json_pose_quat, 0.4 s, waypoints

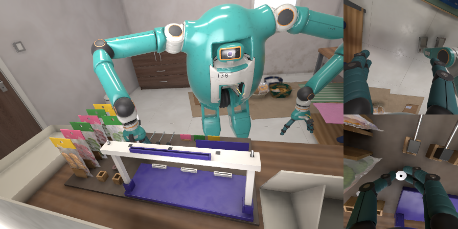R 367 -445 793, 0 0 -100, 2 100 0, 16, tips 0 -18 146, 12 13 146, -12 16 147. L 117 364 589, 0 0 -100, -1 -100 0, 126, tips 0 75 145, 12 -74 147, -12 -74 147. Base. Camera 909 -218 1298, -85 -10 -52, -1 98 -18
{"right": {"position": [0.367, -0.445, 0.793], "rotation": [0.002, 0.009, 1.000, 0.001], "gripper": 0.016, "thumb": [0.000, -0.018, 0.146], "index": [0.012, 0.013, 0.146], "middle": [-0.012, 0.016, 0.147]}, "left": {"position": [0.117, 0.364, 0.589], "rotation": [0.001, 1.000, -0.004, 0.000], "gripper": 0.126, "thumb": [0.000, 0.075, 0.145], "index": [0.012, -0.074, 0.147], "middle": [-0.012, -0.074, 0.147]}, "base": [0.000, 0.000, 0.000]}

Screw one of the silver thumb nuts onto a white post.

{"right": {"position": [0.378, -0.432, 0.843], "rotation": [0.003, 0.035, 0.999, 0.002], "gripper": 0.001, "thumb": [0.000, -0.011, 0.143], "index": [0.012, 0.009, 0.145], "middle": [-0.012, 0.009, 0.145]}}
